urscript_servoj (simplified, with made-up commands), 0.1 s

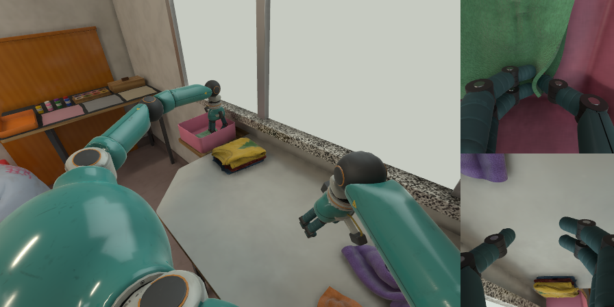R joints 118 98 -66 122 -73 75 76, 485 -239 128, 22 26 -94, -91 39 -10, 50, tips 0 -34 145, 12 33 146, -12 33 146. L joints 121 69 -90 44 -75 86 2, 673 441 35, 3 -1 -100, 100 1 3, 1, tips 0 8 144, 12 -10 145, -12 -9 145. Torso joints 274. Base. Camera 106 -402 598, 49 67 -56, 77 -63 -8
right: servoj([2.0609, 1.7172, -1.1598, 2.1352, -1.2712, 1.3087, 1.3273])
right: rq_move(154)
right: set_thumb([0.000, -0.034, 0.145])
right: set_index([0.012, 0.033, 0.146])
right: set_middle([-0.012, 0.033, 0.146])
left: servoj([2.1046, 1.1961, -1.5645, 0.7685, -1.3103, 1.4923, 0.0378])
left: rq_move(253)
left: set_thumb([0.000, 0.008, 0.144])
left: set_index([0.012, -0.010, 0.145])
left: set_middle([-0.012, -0.009, 0.145])
set_torso([0.274])
set_base([0.000, 0.000, 0.0000])

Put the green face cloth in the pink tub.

right: set_index([0.012, 0.032, 0.146])
left: servoj([2.1134, 1.1977, -1.5634, 0.7671, -1.3119, 1.5018, 0.0371])
left: rq_move(255)
left: set_thumb([0.000, 0.006, 0.143])
left: set_index([0.012, -0.007, 0.145])
left: set_middle([-0.012, -0.008, 0.145])
